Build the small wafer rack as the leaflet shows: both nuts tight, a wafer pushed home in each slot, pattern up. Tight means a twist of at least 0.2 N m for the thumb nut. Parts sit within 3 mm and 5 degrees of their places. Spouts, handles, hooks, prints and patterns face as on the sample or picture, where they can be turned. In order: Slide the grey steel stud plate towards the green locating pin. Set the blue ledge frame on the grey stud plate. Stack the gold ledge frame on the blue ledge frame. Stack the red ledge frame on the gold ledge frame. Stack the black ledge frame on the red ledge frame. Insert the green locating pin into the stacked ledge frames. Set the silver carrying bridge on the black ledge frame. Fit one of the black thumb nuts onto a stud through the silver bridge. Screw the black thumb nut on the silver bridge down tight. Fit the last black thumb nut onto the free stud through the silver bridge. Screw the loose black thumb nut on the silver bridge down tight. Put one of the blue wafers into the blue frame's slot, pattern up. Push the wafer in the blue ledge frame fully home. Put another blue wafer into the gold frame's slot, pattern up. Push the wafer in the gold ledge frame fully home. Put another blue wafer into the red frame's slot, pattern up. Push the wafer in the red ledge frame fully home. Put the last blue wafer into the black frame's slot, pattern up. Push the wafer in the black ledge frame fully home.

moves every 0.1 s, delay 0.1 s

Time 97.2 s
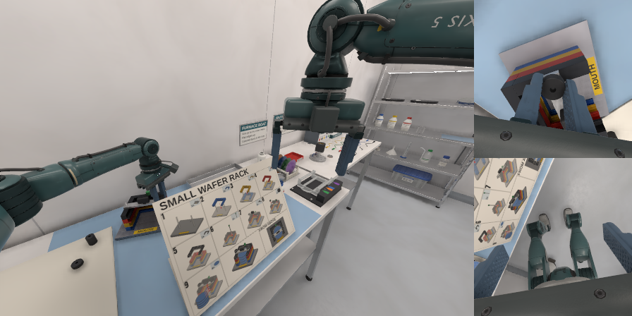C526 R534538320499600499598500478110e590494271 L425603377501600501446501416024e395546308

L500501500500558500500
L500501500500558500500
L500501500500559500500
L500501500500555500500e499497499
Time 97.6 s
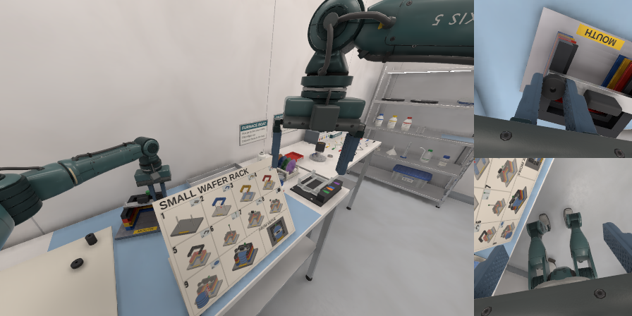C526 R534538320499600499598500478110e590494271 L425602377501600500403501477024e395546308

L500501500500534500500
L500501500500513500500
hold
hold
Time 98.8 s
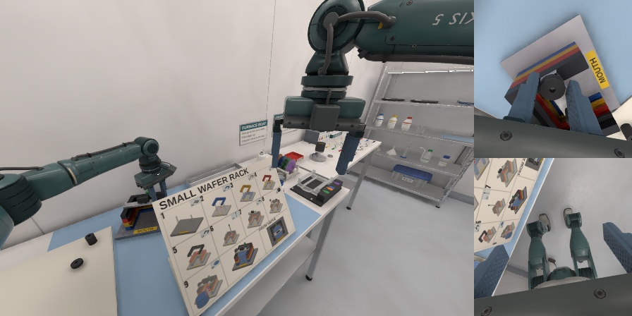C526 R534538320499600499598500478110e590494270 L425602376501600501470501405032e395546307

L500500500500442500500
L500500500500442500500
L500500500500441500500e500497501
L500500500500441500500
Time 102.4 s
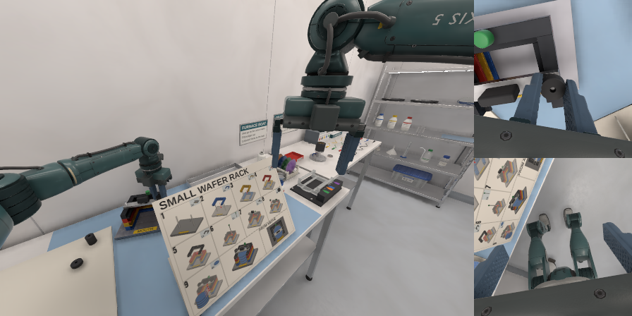C526 R534538320499600499598500478110e590494270 L425602376500600501593500462025e395546307

L500500500500559500500
L500500500500559500500
L500500500500558500500
L500500500500558500500
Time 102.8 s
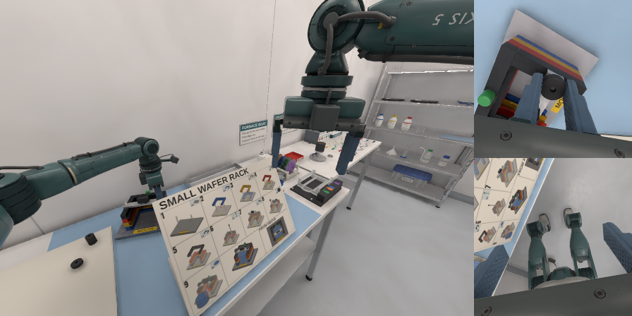C526 R534538320499600499598500478110e590494270 L425603377501600501540500409025e395545307

L500500500500559500500e500498500
L500500500500559500500
L500500500500559500500
L500500500500559500500
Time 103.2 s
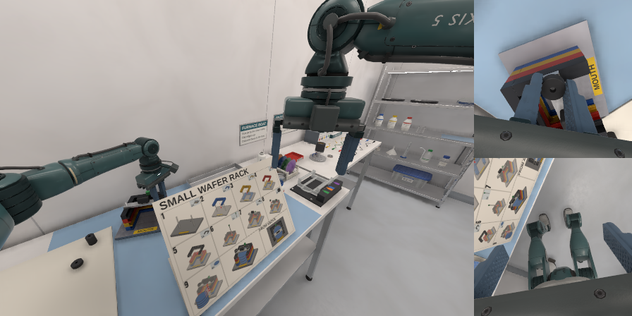C526 R534538320500600499598500478110e590494271 L425603377501600500446500416025e395546308

L500500500501559500500e499499500
L500500500501559500500
L500500500500559500500
L500500500500554500500
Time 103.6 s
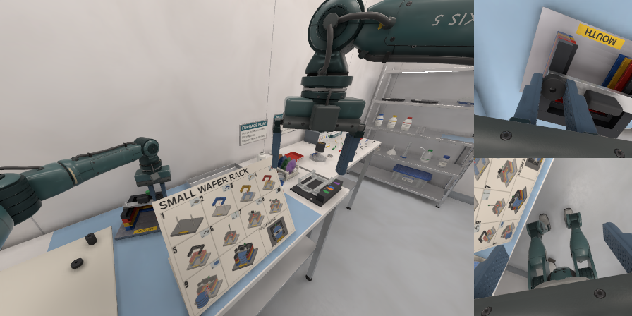C526 R534538320499600499598500478110e590494270 L425603376500600501403501477025e395546307

L500500500500534500500
L500499500500513500500
hold
hold
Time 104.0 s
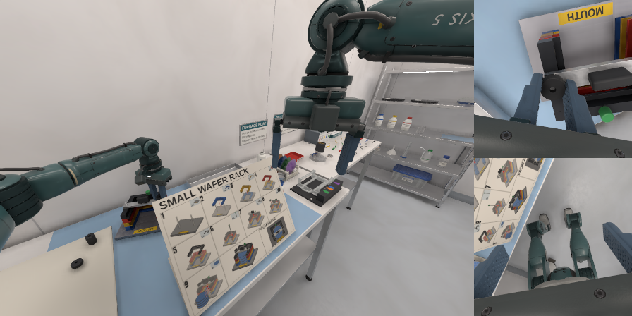C526 R534538320499600499598500478110e590494270 L425603376500600500402500519025e395546307

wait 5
L501499500500475500510e500495501
L501499500500451500508
L500499500500442500500
L500500500500442500500
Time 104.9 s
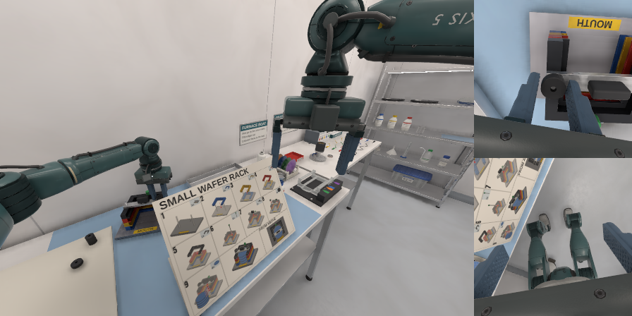C526 R534538320499600499598500478110e590494271 L425602377500600501401500483035e395545308

L500500500500441500500
L500501499500441500500e499498500
L500500500500441500500
L500500500500441500500
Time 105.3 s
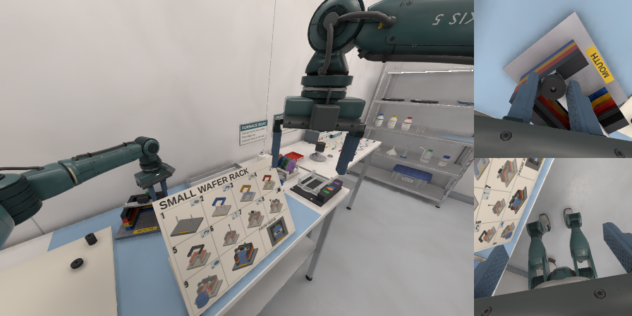C526 R534538320499600499598500478110e590494270 L425602376500600501459501409033e395545307

L500500500500441500500
L499500500500441500500e500498501
L500500500500442500500
L500500500500442500500
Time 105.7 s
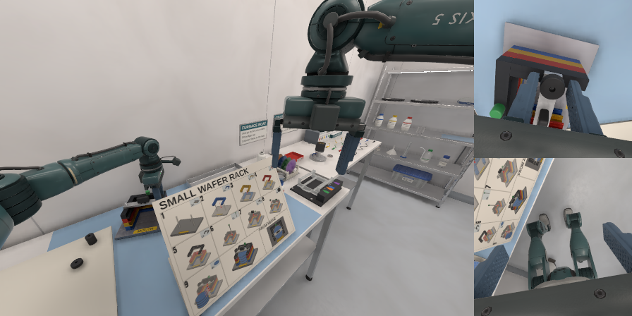C526 R534538320499600499598500478110e590494270 L425602376500600501544501410033e395545307

L500500500500441499500
L500500500500441500500e500498501
L500500500500441500500
L500500500500441500500
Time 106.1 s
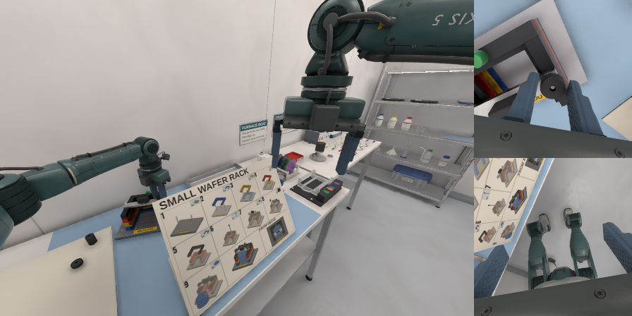C526 R534538320499600499598500478110e590494270 L425602376500600501597500476033e395545308

L500500500500441499500
L500500500500442500500e500497501
L500500500500441500500
L500500500500441500500
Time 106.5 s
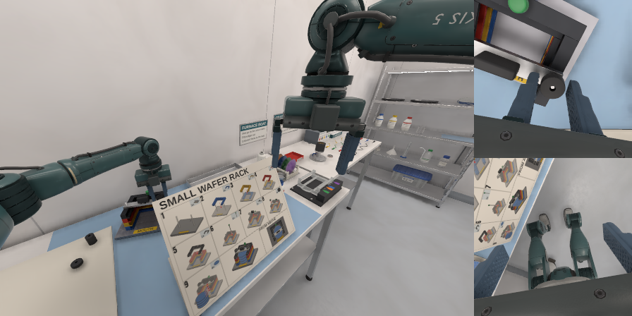C526 R534538320499600499598500478110e590494270 L425602376500600501580500559033e395545308

L500500500500441500500
L500500500500442500500
L500500500500442500500e499498499
L500500500500441500500
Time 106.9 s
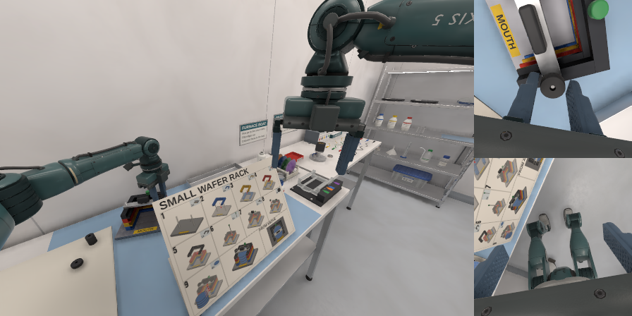C526 R534538320500600499598500478110e590494270 L425602376500600500506500600033e395546308

L500500500500441500500
L500500500500445500500
L500500500500466500500
L500500500500488500500
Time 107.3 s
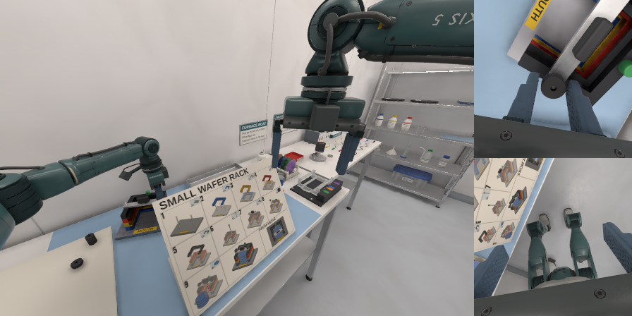C526 R534538320499600499598500478110e590494270 L425602377500600500431500573033e395546308

hold
hold
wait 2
L500501500
hold
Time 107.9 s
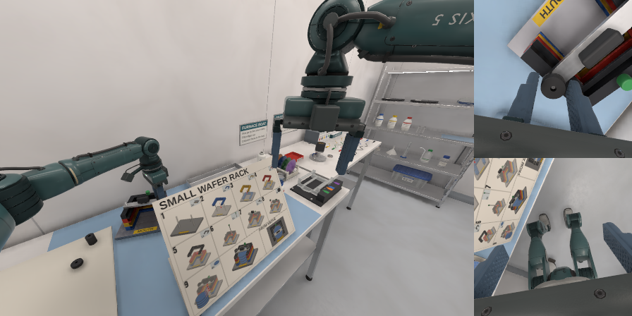C526 R534538320499600499598500478110e590494270 L425602377500600500428500570033e395546308

hold
hold
L500500500500524500467e499496499
L500500500500548500500
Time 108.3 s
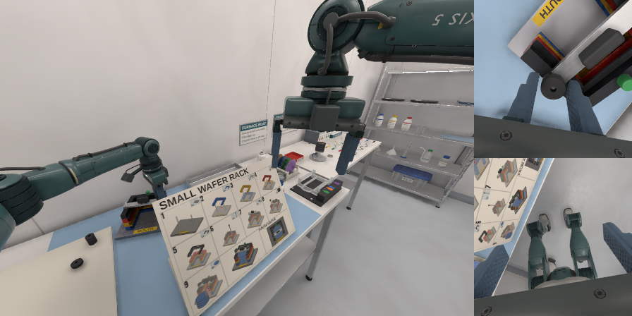C526 R534538320499600499598500478110e590494270 L425603376500600500439500579033e395546308

L500500500500557500500
L500500500500559500500
L500500500500559500500e500499501
L500500500500559500500
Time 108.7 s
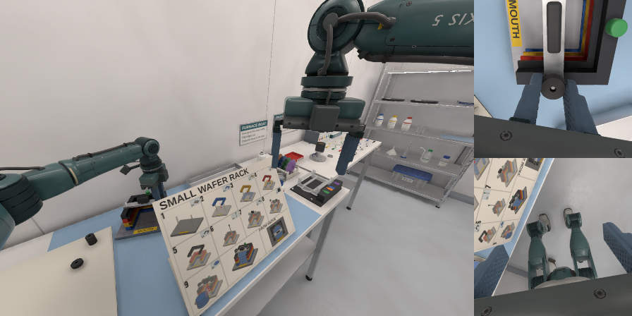C526 R534538320500600499598500478110e590494270 L425603377500600501510499600025e395546308

L500500500500559500500
L500500500500558500500
L500500500500559500500e500498501
L500500500500559500500
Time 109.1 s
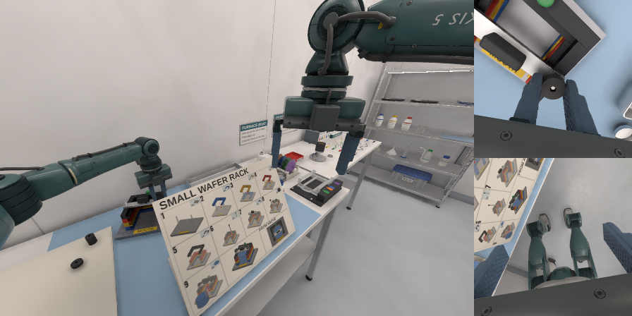C526 R534538320499600499598500478110e590494270 L425603377500600501582499557025e395546307

L500500500500559500500
L501500500500558500500
L501500500500559500500e500497501
L501500500500559500500
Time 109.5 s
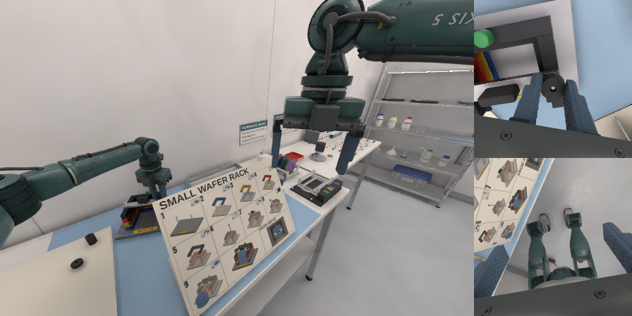C526 R534538320500600499598500478110e590494270 L425603377500600501593500462025e395545307

L500500500500559500500
L500500500500559500500
L500500500500558500500
L501500500500558500500e500498500
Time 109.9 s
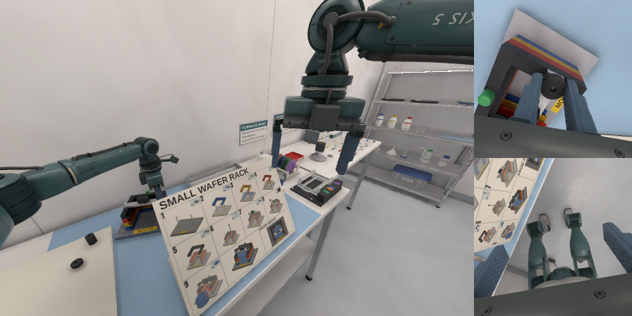C526 R534538320499600499598500478110e590494270 L425603377501600501531500405025e395546307

L501500500500559500500
L501500500500559500500
L501500500500559500500
L500500500500559500500e500497501
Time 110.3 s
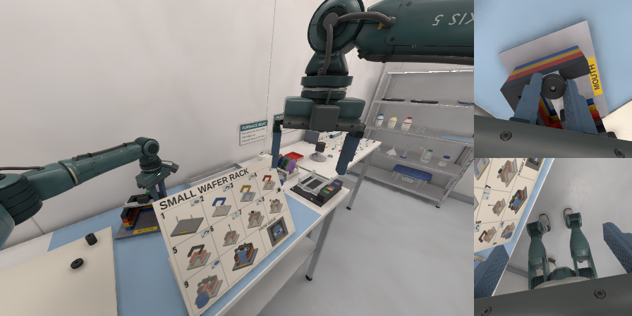C526 R534538320500600499598500478110e590494270 L425603377501600500446501416025e395546308

L500499500500558500500
L501499500500559500500
L501499500500559500500
L501499500500554500500
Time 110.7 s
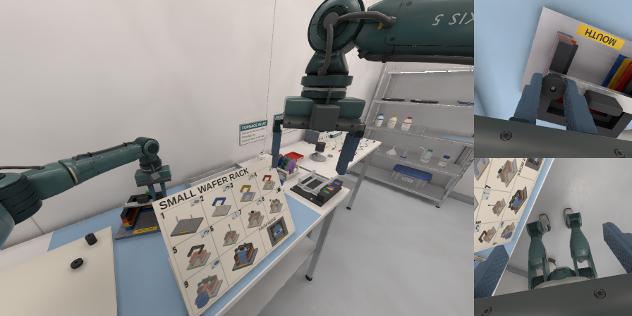C526 R534538320500600499598500478110e590494270 L425603376500600500401500487025e396546308

L500499500501534500500
L500499500501513500500
hold
hold
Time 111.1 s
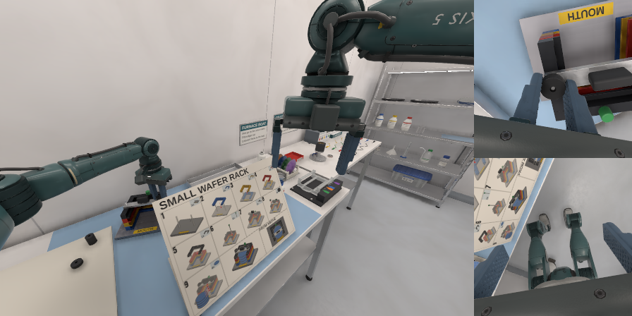C526 R534538320500600499598500478110e590494270 L425603376500600501402500518025e395546307

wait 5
L501500500500500500510
L501501500500496500507
L500501500500475500500e500497501
L499501500500454500500
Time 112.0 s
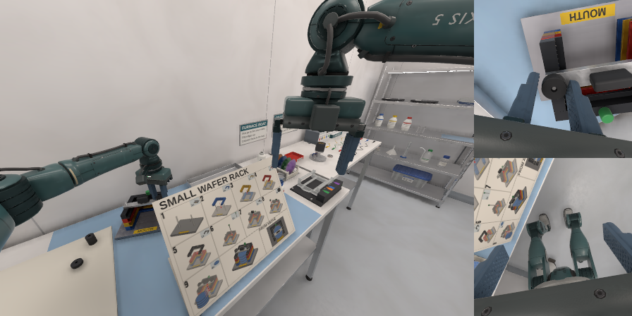C526 R534538320499600499598500478110e590494271 L425603377500600501401500511032e395546308

L500500500500444500500
L500500499500442500500
L500501500500441500500e500497501
L500501500500441500500
